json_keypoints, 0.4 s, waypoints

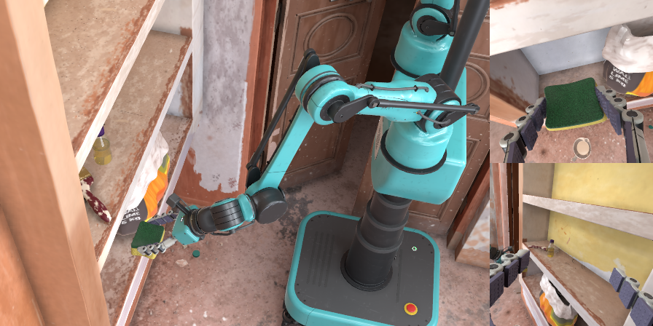R 534 -83 1333, 67 74 -7, 74 -67 -4, 116. L 648 508 950, 77 -1 -64, -1 -100 0, 75. Camera 290 1402 2373, 9 -64 -76, -98 -21 6
{"right": {"points": [454.3, -172.2, 1341.7, 483.8, -37.6, 1336.2, 584.7, -128.6, 1330.3]}, "left": {"points": [555.7, 509.3, 1026.9, 647.2, 460.8, 949.9, 648.0, 555.9, 949.6]}}

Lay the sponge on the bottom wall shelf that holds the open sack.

{"right": {"points": [454.2, -172.6, 1295.9, 483.8, -38.0, 1290.5, 584.6, -129.1, 1284.5]}, "left": {"points": [555.6, 508.6, 981.9, 647.1, 460.7, 904.9, 647.9, 554.7, 904.7]}}
